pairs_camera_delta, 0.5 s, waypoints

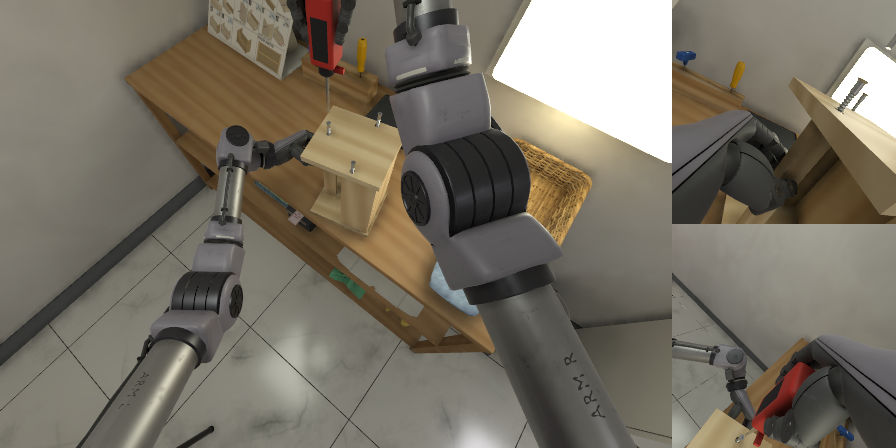R -20 -284 429, -3 49 87, -92 -36 17, 35, tips 15 21 124, 23 71 125, 5 71 125, -13 71 122, -35 82 110. L -18 -158 727, 87 43 25, -32 87 -38, 8, tips 15 -36 124, 22 -60 125, 5 -60 125, -12 -60 121, -30 -56 110. Base. Head 0 66. Camera 1553, 0 -41 -91

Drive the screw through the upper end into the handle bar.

R: position x=+4 y=+6 z=+13 rotation rx=+0.1 ry=-1.2 rz=+0.5 grip=-15 thumb thumb_x=+6 thumb_y=+47 thumb_z=-21 index index_x=-2 index_y=-27 index_z=-9 middle middle_x=+0 middle_y=-16 middle_z=-6 ring ring_x=+1 ring_y=-8 ring_z=-2 little little_x=+0 little_y=+0 little_z=+0 | L: position x=+0 y=+0 z=+0 rotation rx=-0.1 ry=+0.0 rz=+0.0 grip=-8 thumb thumb_x=+7 thumb_y=-43 thumb_z=-27 index index_x=-2 index_y=+24 index_z=-12 middle middle_x=+0 middle_y=+14 middle_z=-7 ring ring_x=+1 ring_y=+7 ring_z=-3 little little_x=+0 little_y=-1 little_z=+0 | base forward=+0 left=+0 turn_left=+0.0
